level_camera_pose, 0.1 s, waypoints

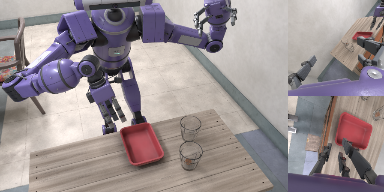R -128 744 752, 34 92 -19, 30 -30 -90, 30. L 286 456 982, -18 37 -91, -88 36 32, 128. Camera 833, -1 64 77, 100 1 0
R468686438534592481530470410030 L571614496482537409412536532128

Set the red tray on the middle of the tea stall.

R474687440 L572614496
